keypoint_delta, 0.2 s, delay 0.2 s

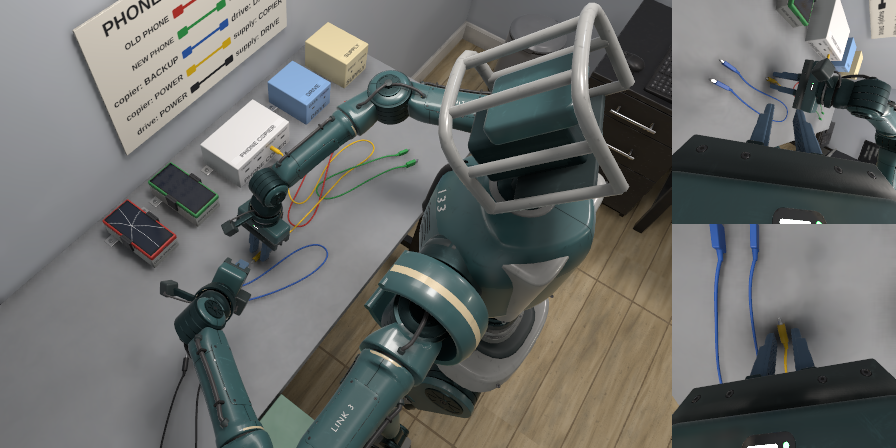R -112 1101 590, -14 98 -16, -77 -1 64, 22. L -134 961 466, 15 67 73, 42 -71 57, 28. Base. Camera 1122, 5 85 52, 100 -5 0

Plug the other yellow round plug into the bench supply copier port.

R500505500500500500500500500 L500500500
